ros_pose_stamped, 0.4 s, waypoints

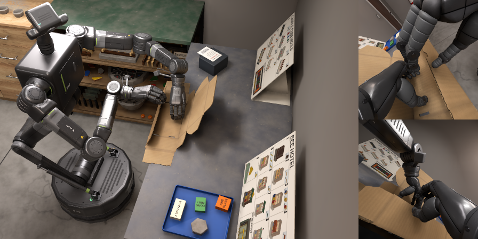R 504 36 83, 76 3 -64, 64 4 76, 27, tips 15 28 123, 21 69 126, 4 69 125, -12 70 122, -27 72 109. L 570 37 17, 1 -1 -100, -15 99 -1, 65, tips 14 -6 123, 21 -84 125, 4 -86 125, -12 -87 122, -27 -89 109. Base. Camera 873 -1065 1250, -16 64 -75, 97 23 -2
right_pose: {position: {x: 0.5038, y: 0.0360, z: 0.0830}, orientation: {x: 0.624, y: 0.658, z: 0.302, w: 0.294}}
right_gripper: {position: 0.0266}
right_thumb: {thumb_x: 0.0148, thumb_y: 0.0277, thumb_z: 0.1231}
right_index: {index_x: 0.0209, index_y: 0.0694, index_z: 0.1258}
right_middle: {middle_x: 0.0044, middle_y: 0.0692, middle_z: 0.1251}
right_ring: {ring_x: -0.0124, ring_y: 0.0696, ring_z: 0.1217}
right_little: {little_x: -0.0273, little_y: 0.0724, little_z: 0.1093}
left_pose: {position: {x: 0.5698, y: 0.0372, z: 0.0167}, orientation: {x: -0.075, y: 0.997, z: -0.006, w: 0.006}}
left_gripper: {position: 0.0645}
left_thumb: {thumb_x: 0.0144, thumb_y: -0.0059, thumb_z: 0.1235}
left_index: {index_x: 0.0211, index_y: -0.0845, index_z: 0.1251}
left_middle: {middle_x: 0.0040, middle_y: -0.0863, middle_z: 0.1249}
left_ring: {ring_x: -0.0124, ring_y: -0.0869, ring_z: 0.1216}
left_little: {little_x: -0.0271, little_y: -0.0892, little_z: 0.1092}
base: {forward: 0.0000, left: 0.0000, turn_left: 0.000}

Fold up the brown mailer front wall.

right_pose: {position: {x: 0.5290, y: 0.0360, z: 0.0702}, orientation: {x: 0.624, y: 0.658, z: 0.301, w: 0.294}}
right_gripper: {position: 0.0212}
right_thumb: {thumb_x: 0.0162, thumb_y: 0.0326, thumb_z: 0.1233}
right_index: {index_x: 0.0209, index_y: 0.0695, index_z: 0.1259}
right_middle: {middle_x: 0.0038, middle_y: 0.0695, middle_z: 0.1252}
right_little: {little_x: -0.0272, little_y: 0.0722, little_z: 0.1093}
left_pose: {position: {x: 0.5686, y: 0.0391, z: 0.0028}, orientation: {x: -0.076, y: 0.997, z: -0.010, w: 0.001}}
left_gripper: {position: 0.0618}
left_thumb: {thumb_x: 0.0155, thumb_y: -0.0082, thumb_z: 0.1240}
left_index: {index_x: 0.0211, index_y: -0.0851, index_z: 0.1252}
left_middle: {middle_x: 0.0039, middle_y: -0.0854, middle_z: 0.1251}
left_ring: {ring_x: -0.0124, ring_y: -0.0868, ring_z: 0.1216}
left_little: {little_x: -0.0271, little_y: -0.0892, little_z: 0.1094}
base: {forward: 0.0005, left: 0.0002, turn_left: 0.000}
